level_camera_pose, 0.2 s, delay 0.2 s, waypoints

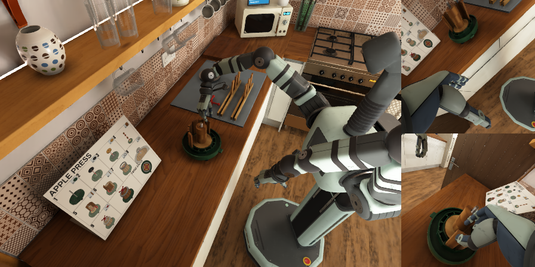R 32 777 790, 25 95 -19, -54 -2 -84, 15, tips 12 20 104, 12 59 106, 6 37 58, -9 35 51. L 269 781 428, 40 92 -2, 84 -37 -40, 81, tips 13 10 103, 18 -89 104, 3 -89 105, -11 -90 102. Base. Camera 941, -1 75 66, 100 1 0
R508694447525595481446498416015t500500500i500500500m500500500r500500500 L567695357540592498584463460081t500500500i500500500m500500500r500500500 B500500500

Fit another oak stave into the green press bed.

R517693454522595477433498426017t500499500m499501502r500499503 L567695357539592498584463461081
